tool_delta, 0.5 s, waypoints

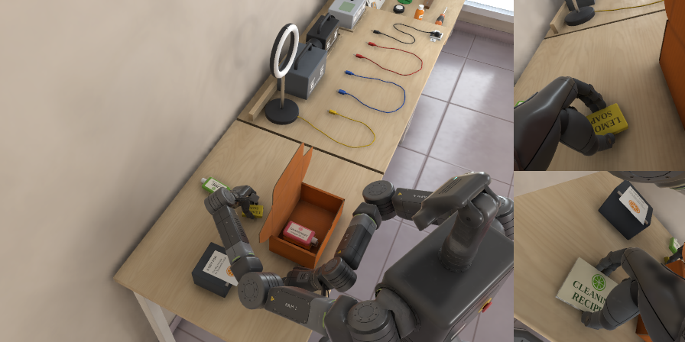R 96 1333 576, -1 100 0, -94 -1 34, 69, tips 15 6 124, 24 90 126, 6 90 125, -9 40 58, -21 40 53. L -35 1327 892, 35 94 -4, -12 1 -99, 40, tips 15 -17 125, 24 -72 125, 7 -72 125, -9 -40 60, -21 -40 55. Base. Camera 1347, -1 78 62, 100 1 0

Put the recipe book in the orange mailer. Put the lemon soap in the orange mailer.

R497501489500500500485t501517500i499494501m500492500r499501499l500501499 L505501483499500500483t501486498i499506499m500507498r499499496l500499497 B500500500
